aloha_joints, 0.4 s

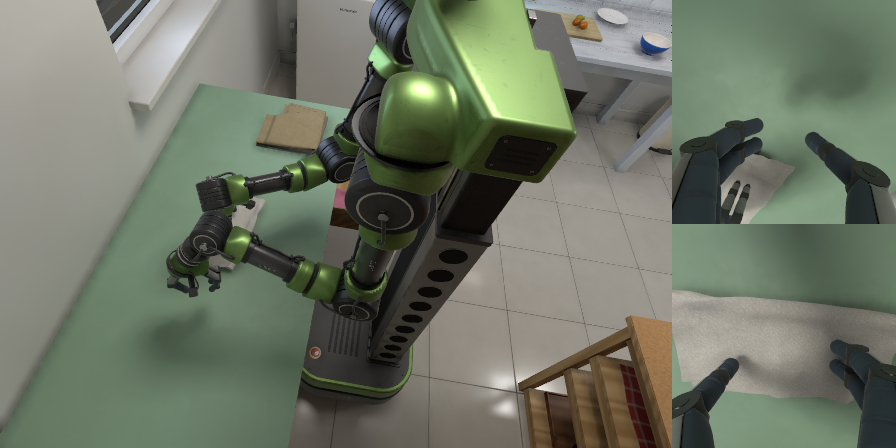R joints -34 12 84 -38 -112 -72, 473 -33 177, 0 0 -100, -11 99 0, 99, tips 0 -59 146, 12 58 147, -12 57 147. L joints -6 -6 118 -18 -77 -152, 470 215 250, -2 -1 -100, 92 39 -2, 46, tips 0 32 146, 12 -31 146, -12 -31 146. Torso joints 657. Base. Camera 147 617 1190, 1 -58 -82, -98 -15 9
[-0.098, -0.113, 2.059, -0.314, -1.339, -2.660, 0.36, 0.000, 0.032, 0.146, 0.012, -0.031, 0.146, -0.012, -0.031, 0.146, -0.590, 0.216, 1.460, -0.660, -1.953, -1.253, 0.79, 0.000, -0.059, 0.146, 0.012, 0.058, 0.147, -0.012, 0.057, 0.147, 0.657, 0.000, 0.000, 0.000]

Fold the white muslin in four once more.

[-0.098, -0.113, 2.059, -0.314, -1.339, -2.660, 0.36, 0.000, 0.032, 0.146, 0.012, -0.031, 0.146, -0.012, -0.031, 0.146, -0.588, 0.222, 1.403, -0.649, -1.911, -1.223, 0.79, 0.000, -0.059, 0.146, 0.012, 0.058, 0.147, -0.012, 0.058, 0.147, 0.657, 0.000, 0.000, 0.000]
